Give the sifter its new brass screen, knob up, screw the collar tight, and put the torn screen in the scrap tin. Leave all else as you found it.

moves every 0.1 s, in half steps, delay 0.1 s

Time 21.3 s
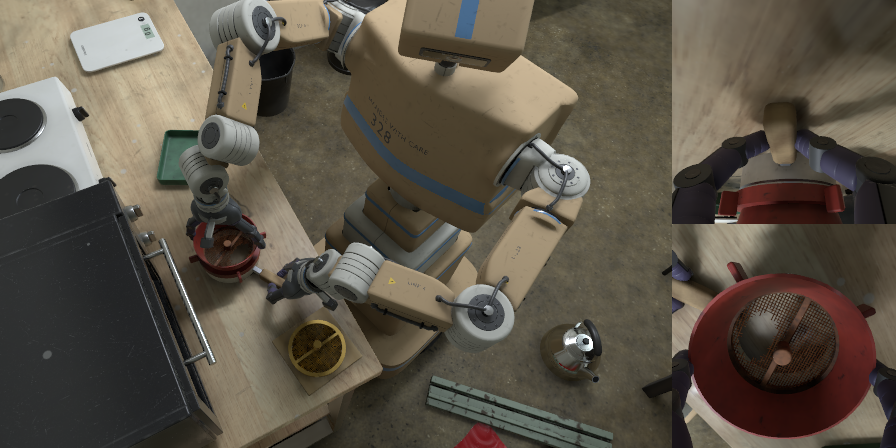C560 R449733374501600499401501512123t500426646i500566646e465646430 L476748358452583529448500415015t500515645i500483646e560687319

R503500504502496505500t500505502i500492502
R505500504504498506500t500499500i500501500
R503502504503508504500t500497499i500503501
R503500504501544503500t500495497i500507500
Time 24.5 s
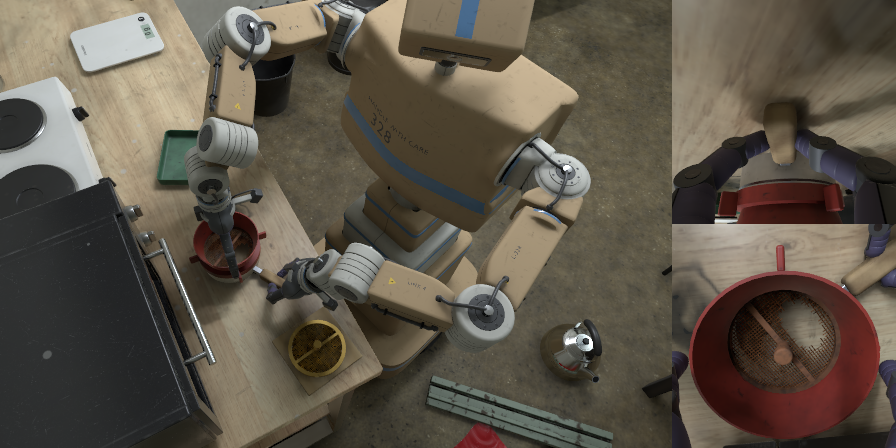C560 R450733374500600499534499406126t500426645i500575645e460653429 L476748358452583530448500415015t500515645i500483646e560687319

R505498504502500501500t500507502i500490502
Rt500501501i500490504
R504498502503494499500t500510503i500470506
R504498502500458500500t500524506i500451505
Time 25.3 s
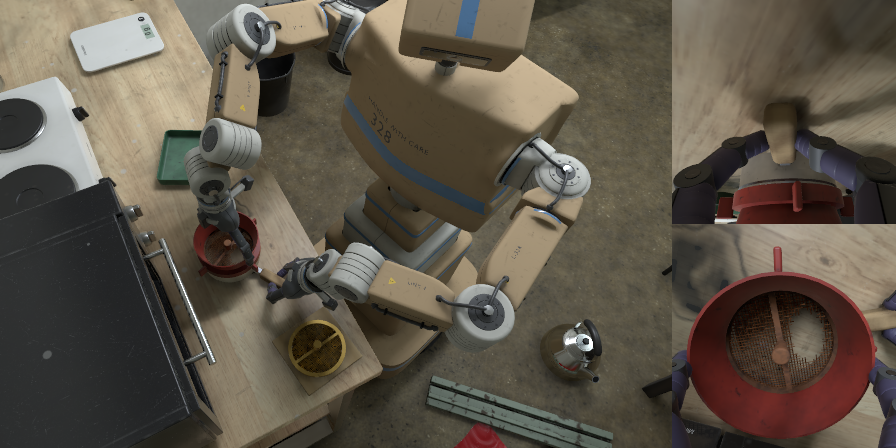C560 R450732374500600500589500455124t500426646i500567646e463650429 L476748358452583530448500415015t500515645i500483646e560687319

R500498504500394500500i500448499e506500496
R500498504498394499500
R500498504498396499500e499504497
R500498504501394498500e501510494
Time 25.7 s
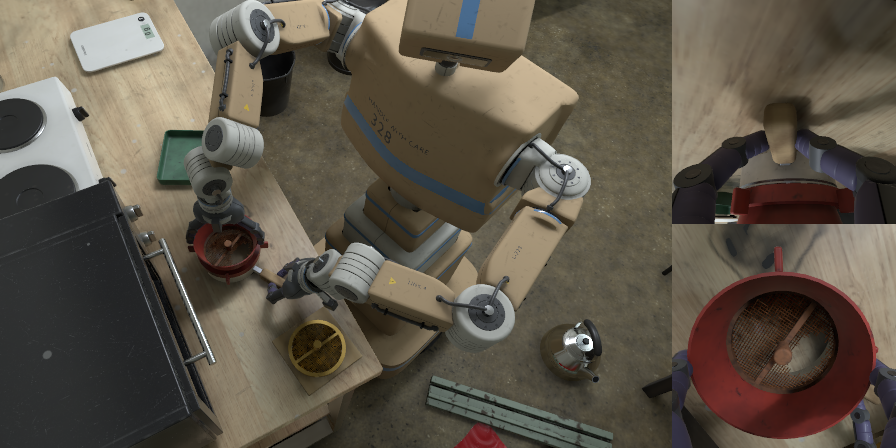C560 R450732374500600500595500530125t500426646i500567646e464648429 L476748358452583530448500415015t500515645i500483646e560687319

R501498503501392498500
R501498503501394498500e503506495
R501500503501394498500
R501500503501394498500e500510496
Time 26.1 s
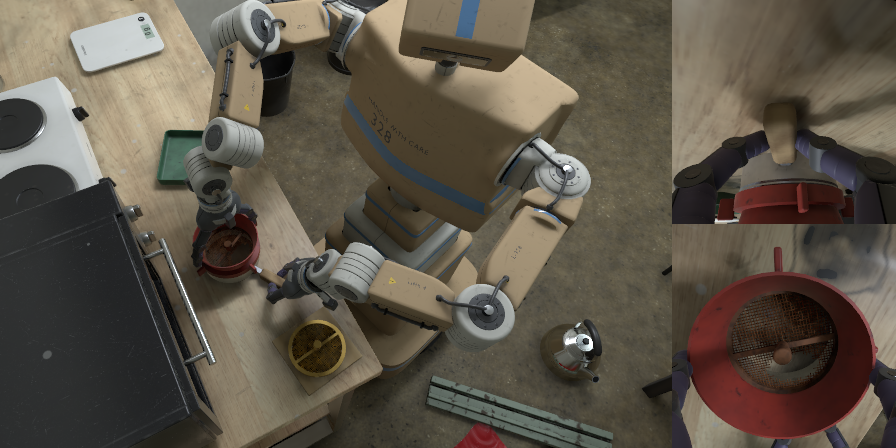C560 R450732374500600500548500588125t500426646i500567646e464648429 L476748358452583530448500415015t500515645i500483646e560687319

R503498504501396498500
R503498504501394498500e501510494
R503498504502394501500
R503500504502394501500e504508491
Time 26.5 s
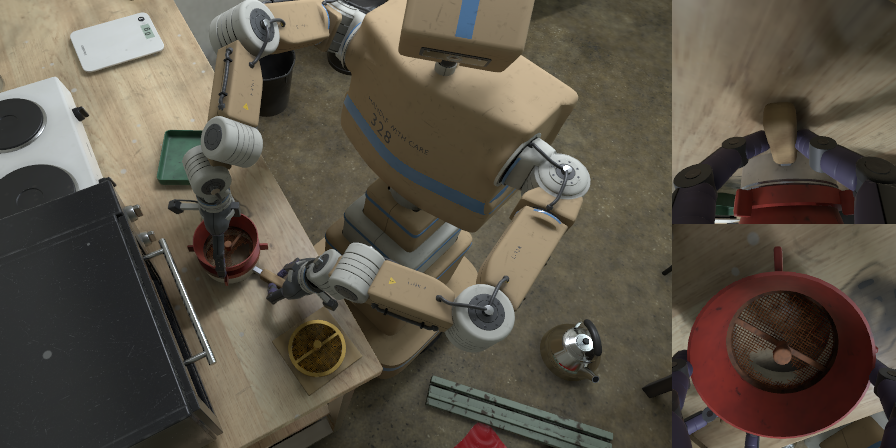C560 R450732374500600500483500599124t500426646i500567646e464648429 L476748358452583530448500415015t500515645i500483646e560687319

R503498504502394501500
R503500504503392499500e504510491
R505500504502394501500e504510491
R505498503502392501500
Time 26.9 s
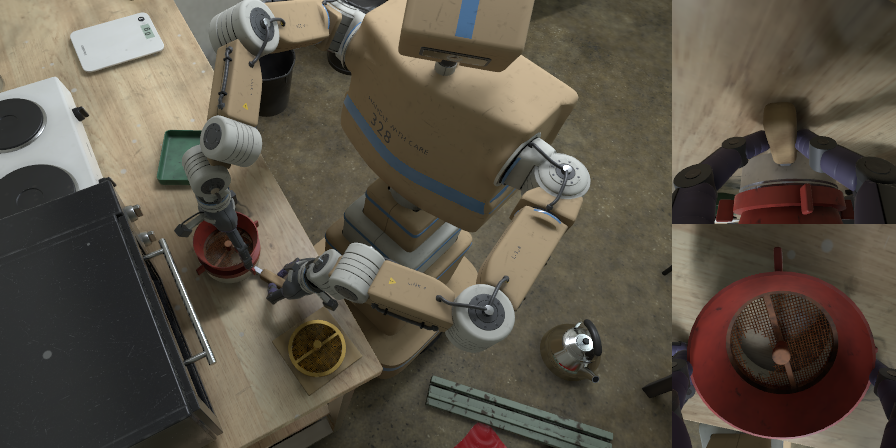C560 R450732374500600499420501560125t500426646i500567646e463648429 L476748358452583530448500415015t500515645i500483646e560687319

R505498503502400501500
R504494502502438501500
R503490504501476503500
R504484502499496502500
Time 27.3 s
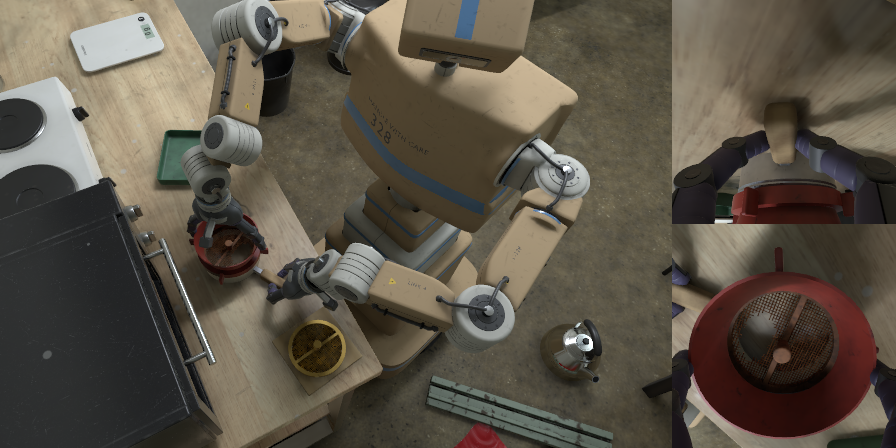C560 R450731374500600500401500516124t500426646i500567646e466646429 L476748358452583530448500415015t500515645i500483646e560687319

R504480502
hold
R500492504
hold
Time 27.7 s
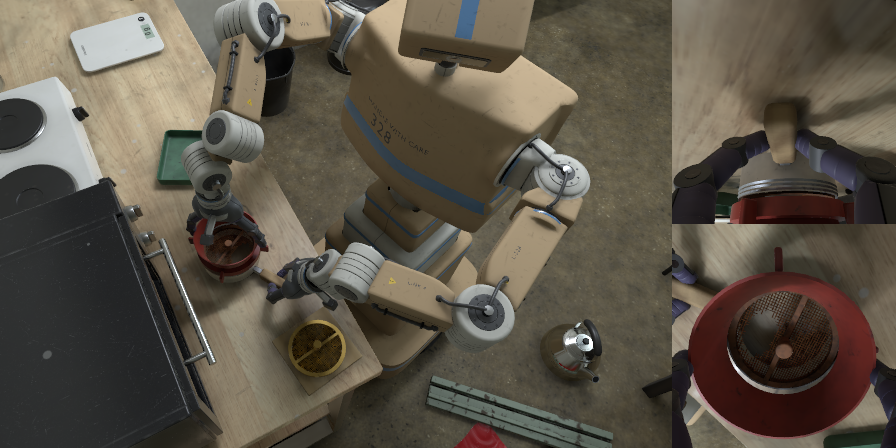C560 R450729374500600500401500516124t500426646i500567646e466645430 L476748358452583530448500415015t500515645i500483646e560687319

hold
R503476504 L502496501500498500500t500480491i500533482
R501456507 Lt500493498i500512496
R491440533500508500500 Lt500501500i500499500
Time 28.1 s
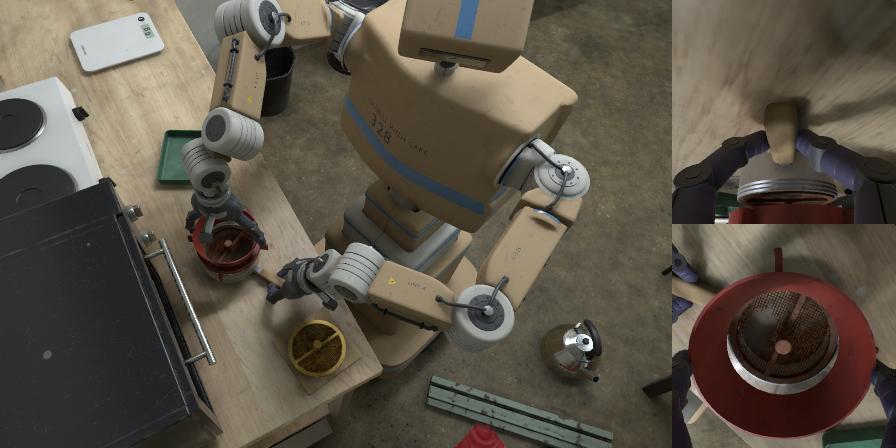C560 R450724375500600500401500516124t500426646i500567646e468642431 L476748358452583529448500414017t500516646i500483646e560687319

R477440562500516500500 L501494503500502500500t500503499i500497500
R470460587500522500500 L501476503t500504499i500496499
R466486595501524498500e446486572 L502454501t500509500i500492500
R471498584501522498500e447502561 L508428488i500494500
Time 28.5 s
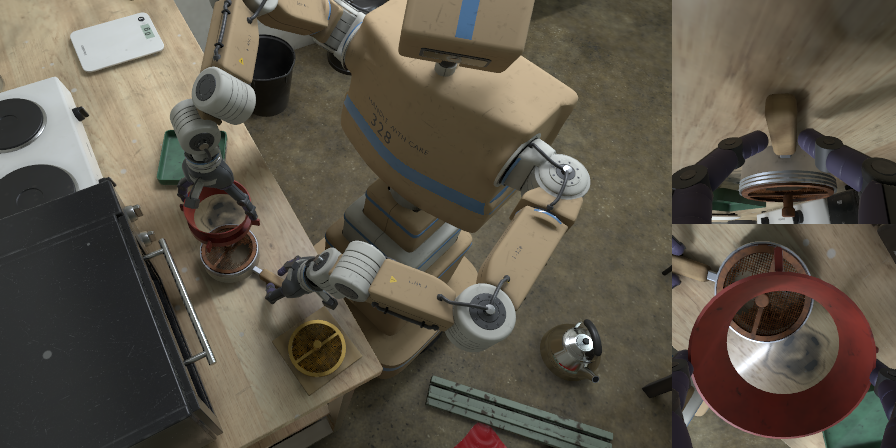C560 R444717390500600499404500529124t500426646i500567646e460635445 L476743358452583530448500415027t500522645i500478646e560685319

R480500561503516499500e461510541 L514412471
R491500533502508501500 L527422438500498500500
L541444409
L549470393
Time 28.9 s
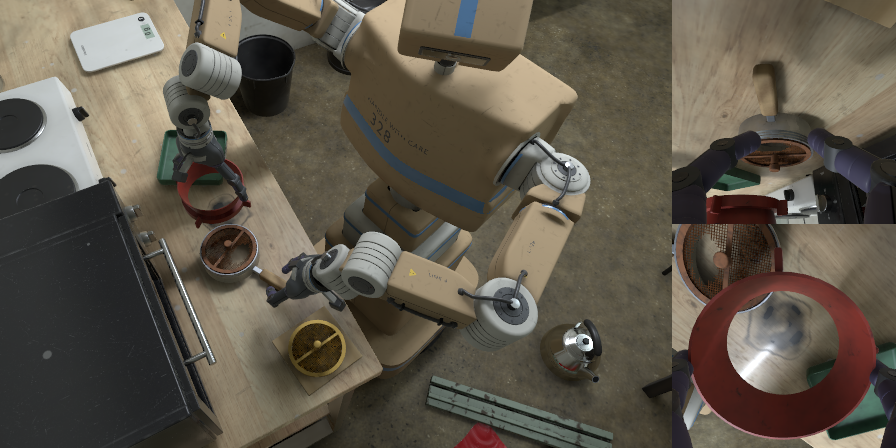C560 R441718398500600500407500536124t500426646i500567646e455636452 L481729346452583529448500414035t500527646i500474646e567676315

L549480388500498500500
L548486394
L544486403
L536488420500498500500
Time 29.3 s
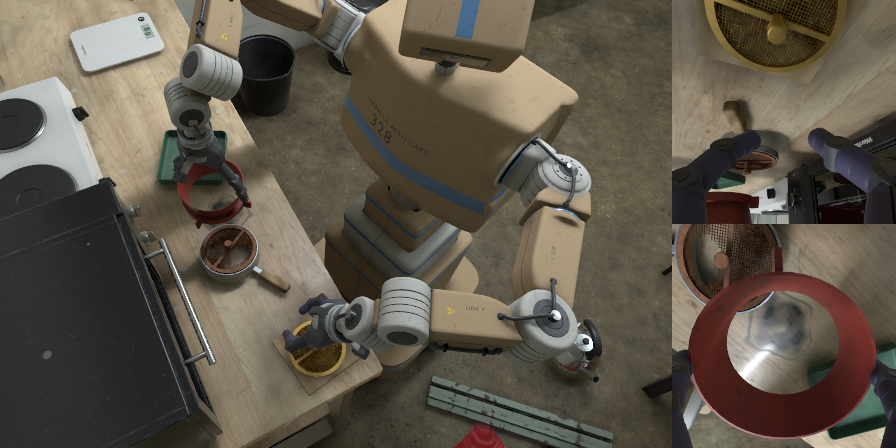C560 R441718398500600500407500536124t500426646i500567646e455636452 L490726323451582529449500414036t500527646i500474646e578673311

L526490446
L515494474
hold
hold
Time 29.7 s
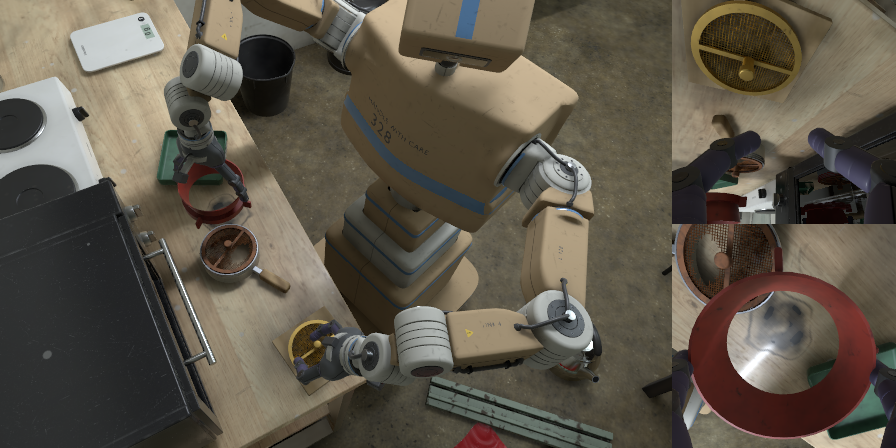C560 R441718398500600500407500536124t500426646i500567646e455636452 L494725315451582529450501414036t500527646i500474646e580672310

hold
hold
hold
L500498504
R502496501
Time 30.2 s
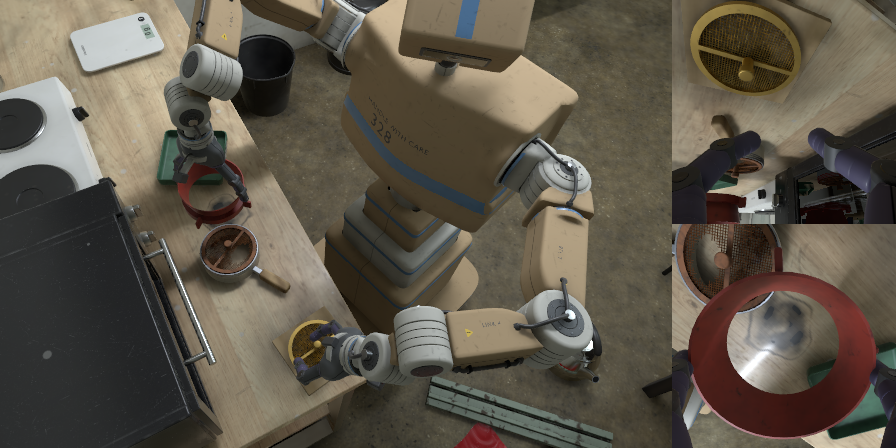C560 R441718398500600500407500536124t500426646i500567646e455636452 L493725316451582529450500414036t500527646i500474646e580672310

hold
hold
R501498503
B500499500
B498493497
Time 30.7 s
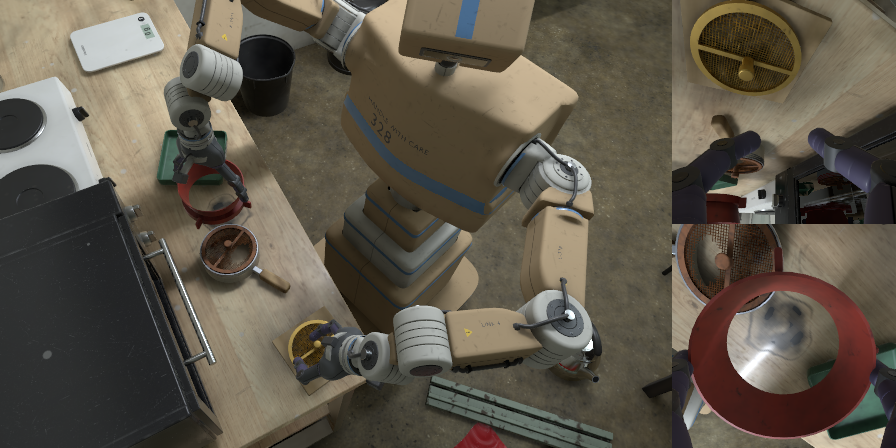C560 R441717398500600500407500536124t500426646i500567646e455636452 L493725316451582529450500414036t500527646i500474646e580672310

B495480492
B491466486
B488454481
B485447477
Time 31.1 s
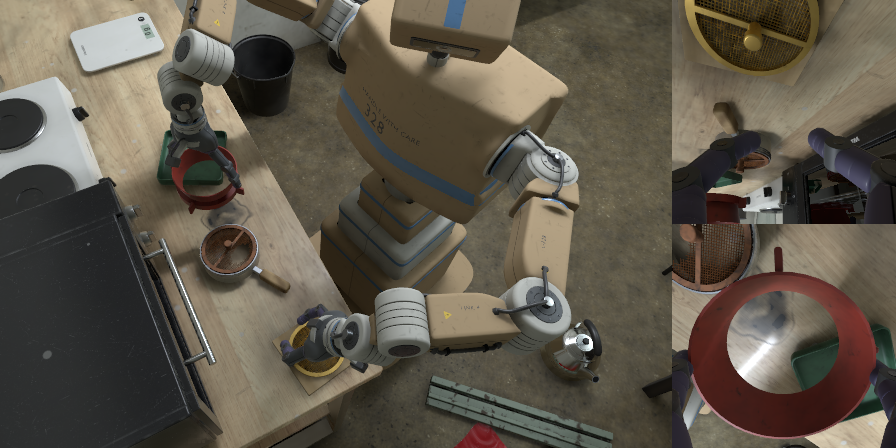C560 R433717413500600500408500540124t500426646i500567646e449636468 L482725330452582531447500415036t500527646i500474646e568672321

B484442475
B484441475
B485445477
B487452480
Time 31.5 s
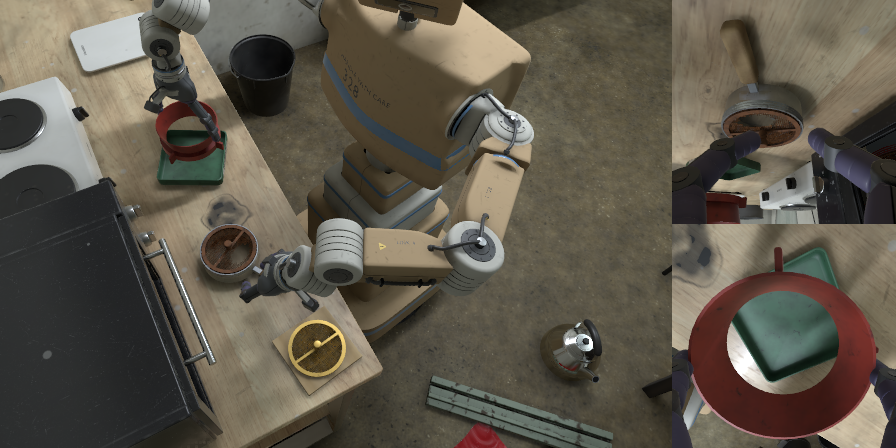C560 R419718448500600500412500547124t500426646i500567646e440636497 L461725361455582534440500420036t500527646i500474646e549672342

B490464485
B494477490
hold
hold
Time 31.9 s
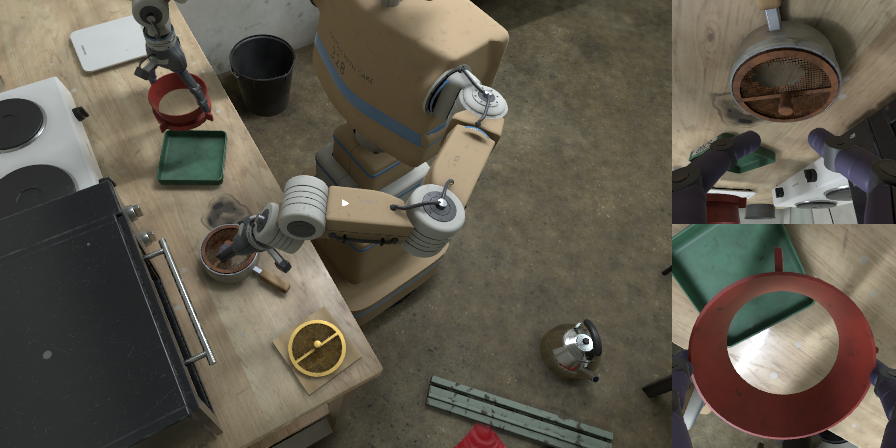C560 R415718459500600500413500549124t500426646i500567646e437636510 L456725371456583535438500421036t500527646i500474646e541672352

hold
hold
hold
hold
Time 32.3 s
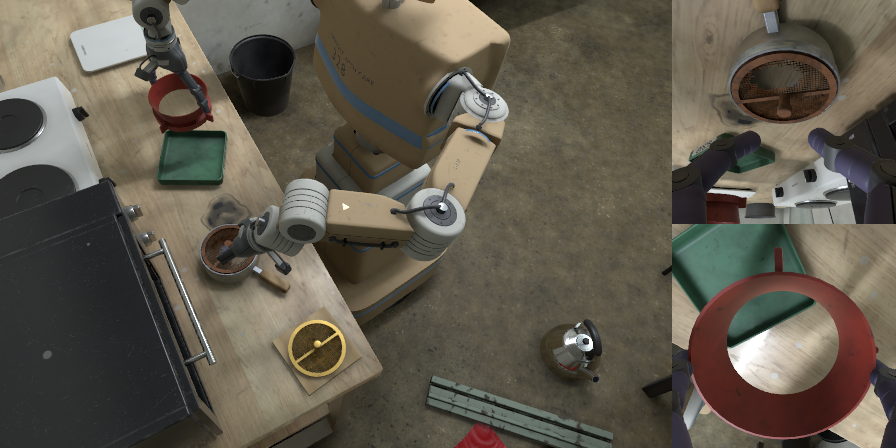C560 R416717458500600500413500549124t500426646i500567646e437636510 L456725370456582535438500421036t500527646i500474646e541672352

hold
L490510511t500498500i500501500
L478526518t500497499i500505499
L476544522t500488497i500518495
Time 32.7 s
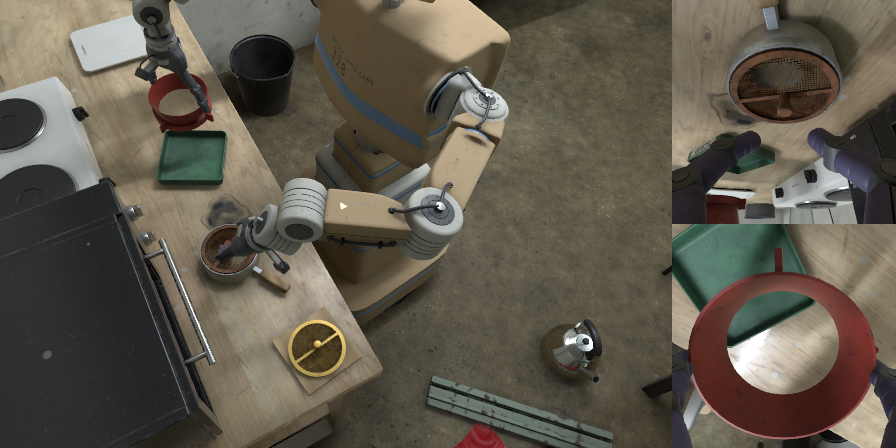C560 R416717458500600500413500549124t500426646i500567646e437636510 L453729372456582535438501421030t500524645i500477646e539673353

L481556517t500497499i500505499
L490550511t500487496i500518494
L497536505497498501500t500504502i500492503
L504518502
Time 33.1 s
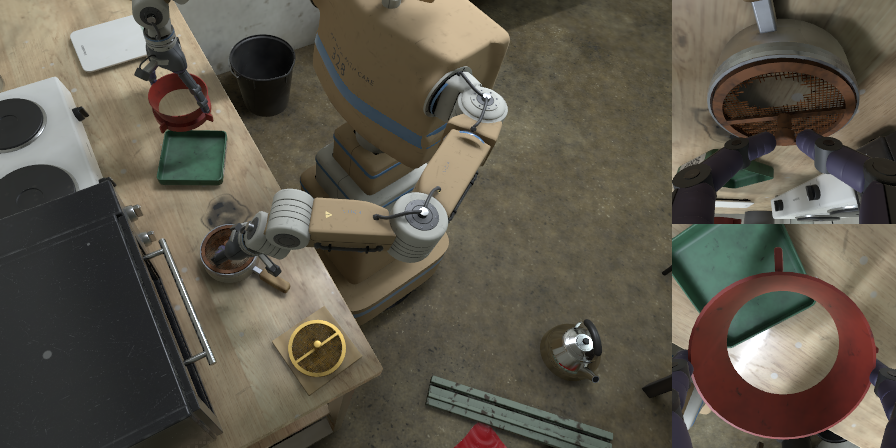C560 R416717458500600500413500549124t500426646i500567646e437636510 L451738373455583534439500421017t500519644i500484645e536679354

Lt500508503i500488504
Lt500503501i500495501
hold
Lt500495500i500505500
L500498504i500505500
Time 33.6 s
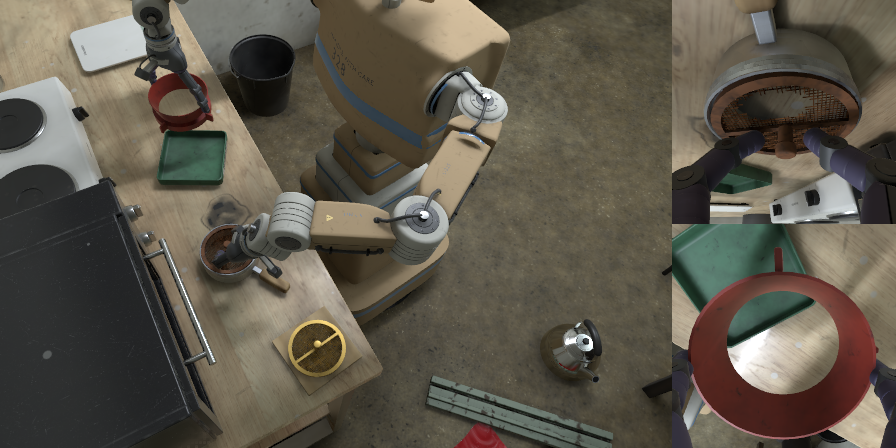C560 R416717458500600500413500549124t500426646i500567646e437636510 L451739373455583534439500421027t500522646i500478647e537680353

L498498504t500495500i500505500
Lt500495500i500505500
L501498503501502498500t500495500i500505500
Lt500495500i500505500
